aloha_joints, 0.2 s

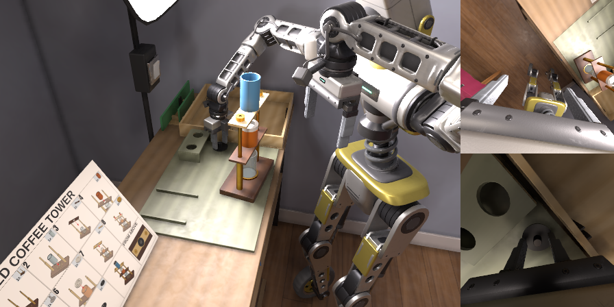R joints 79 80 -115 100 -99 55 88, 339 -436 835, -1 0 -100, -91 -42 1, 42. L joints 138 41 -99 114 132 -97 72, 312 138 1247, 0 0 -100, 0 -100 0, 110. Torso joints 480. Base. Camera 727 667 1664, -29 -74 -60, -93 37 -1
[2.407, 0.721, -1.728, 1.983, 2.302, -1.694, 1.260, 1.00, 1.379, 1.390, -2.013, 1.740, -1.728, 0.965, 1.542, 0.38, 0.480, 0.000, 0.000, 0.000]

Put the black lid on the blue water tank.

[2.407, 0.720, -1.728, 1.983, 2.302, -1.694, 1.260, 1.00, 1.379, 1.390, -2.013, 1.740, -1.728, 0.966, 1.541, 0.03, 0.480, 0.000, 0.000, 0.000]
